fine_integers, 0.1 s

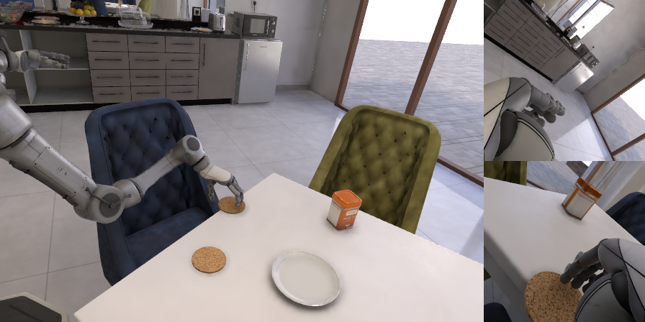R 601 -597 763, 3 -17 -98, 11 -98 18, 82, tips 11 3 134, 25 99 136, 6 104 136, -11 103 132. L 579 59 1143, 65 -75 -16, -74 -66 10, 104, tips 9 10 133, 25 -112 135, 6 -113 135, -11 -113 131. Camera -301 -941 1454, 83 27 -48, 36 -93 10
60080,-59706,76278,29609,1679,335,8247,1074,271,13402,2514,9920,13575,626,10357,13554,-1131,10348,13171,57923,5920,114276,18762,-7417,15255,10370,877,987,13311,2491,-11248,13484,645,-11252,13532,-1139,-11322,13130

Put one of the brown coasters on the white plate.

59876,-58861,75552,28298,1735,421,6422,1272,1259,13403,2515,8928,13578,626,9255,13555,-1132,9356,13171,57933,5883,114271,18753,-7416,15265,10370,877,987,13311,2492,-11248,13484,645,-11252,13532,-1141,-11321,13130
